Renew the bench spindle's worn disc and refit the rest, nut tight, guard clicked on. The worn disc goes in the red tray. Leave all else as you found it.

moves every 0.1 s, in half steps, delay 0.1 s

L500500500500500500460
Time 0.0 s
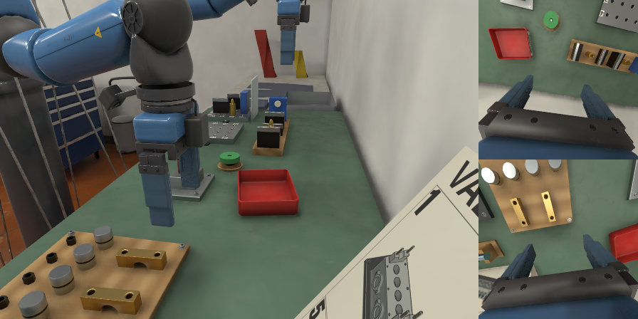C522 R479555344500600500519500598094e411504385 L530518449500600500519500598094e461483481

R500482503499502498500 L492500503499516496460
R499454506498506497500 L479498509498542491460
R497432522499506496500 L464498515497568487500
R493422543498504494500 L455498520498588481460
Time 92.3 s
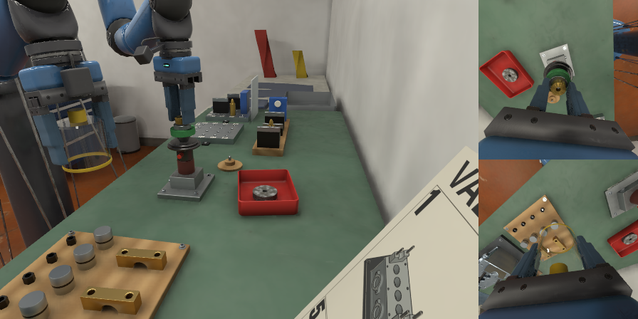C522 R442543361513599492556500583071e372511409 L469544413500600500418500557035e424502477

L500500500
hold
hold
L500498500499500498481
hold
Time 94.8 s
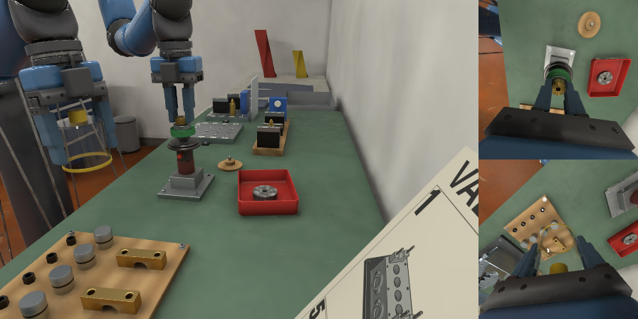C522 R442543361513599492556500583071e372511409 L469544413500600500595500469026e424502477

L500500500499618498500
L500500500499616498500
L500500500500616500500
L500500500500616500500
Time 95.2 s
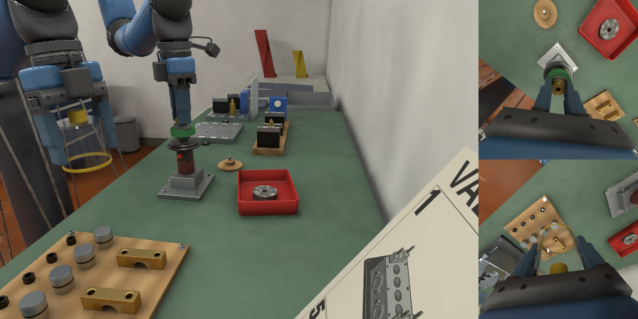C522 R442543361513599492556500583071e372511409 L469544413500600500534500406026e424502477

L500500500500616500500
L500500500500618500500
L500500500500592500500
L500500500500542500500
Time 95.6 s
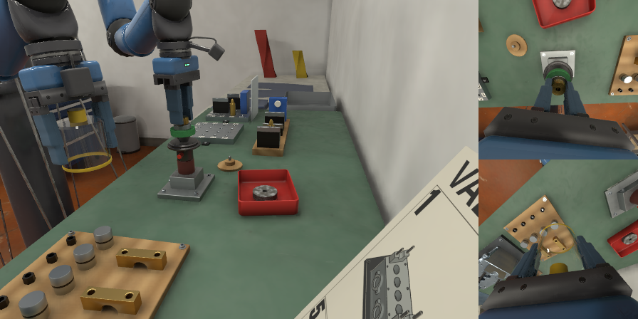C522 R442543361513599492556500583071e372511409 L469545413500600500448500415026e424502477

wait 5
L500502500
hold
hold
L500502500500500500514
L500502500500500500509
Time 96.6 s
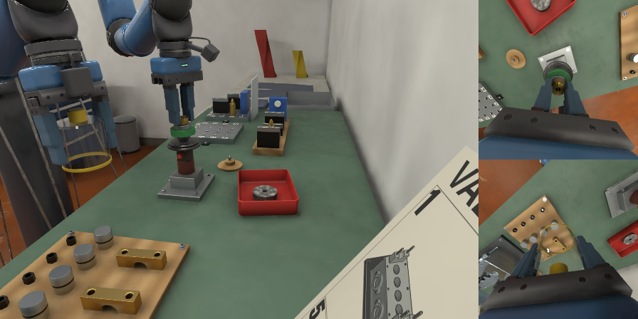C522 R442543361513599492556500583071e372511409 L469545413500600500433500426026e424502477

hold
hold
hold
hold
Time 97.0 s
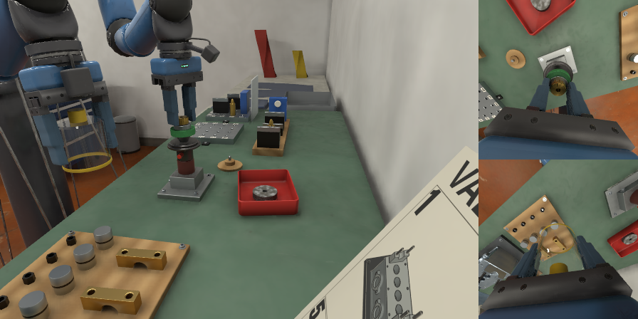C522 R442543361513599492556500583071e372511409 L469545413500600500433500426035e424502477

L498500501499474498500
L498500501499430498500
L500498500500400500500
L500498500500390500500
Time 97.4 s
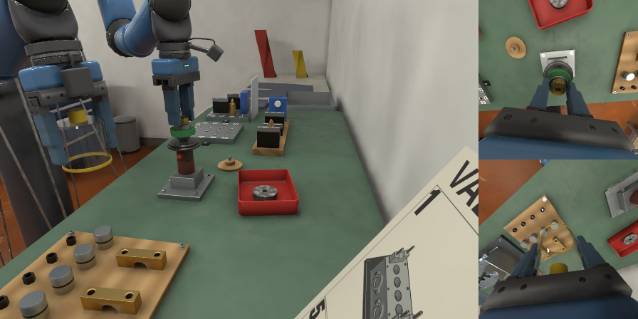C522 R442543361513599492556500583071e372511409 L469545413500600500463500407035e423503478

L500500500500388500500
L500500500500388500500
L500498500498388501500
L500500500498388501500
